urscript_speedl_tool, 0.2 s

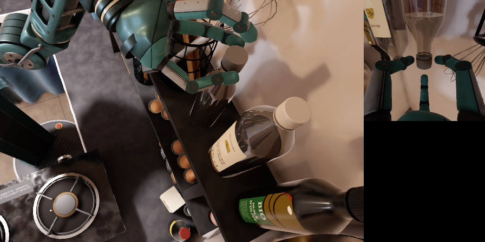R 107 256 204, 98 0 -21, 18 -50 85, 51, tips 0 -34 152, 30 17 153, -29 17 152. Camera 1093, 12 93 36, 99 -13 0

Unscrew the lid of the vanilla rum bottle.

speedl(in_tool([0.000, 0.000, 0.000, 0.00, 0.00, 0.00]), a=5)
rq_move(166)
set_thumb([0.000, 0.000, 0.000])
set_index([0.000, 0.000, 0.000])
set_middle([0.000, 0.000, 0.000])
